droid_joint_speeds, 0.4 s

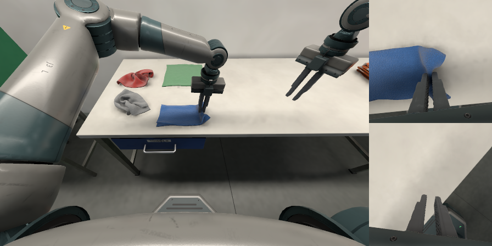R joints 131 65 -123 106 -73 91 -84, 531 -450 961, 0 0 -100, -87 -50 0, 18. L joints 106 2 -108 91 106 -76 84, 555 -87 852, 1 5 -100, 0 -100 -5, 9. Torso joints 574. Base. Head 0 52. Camera 130 -3 1292, 61 0 -79, 0 -100 0

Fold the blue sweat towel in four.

[0.00, 0.00, 0.00, 0.00, 0.00, 0.00, 0.00, 0.86, 0.01, 0.47, 0.14, 0.34, -0.02, 0.18, -0.09, 0.96, 0.000, 0.000, 0.000, 0.000, 0.00, 0.00]
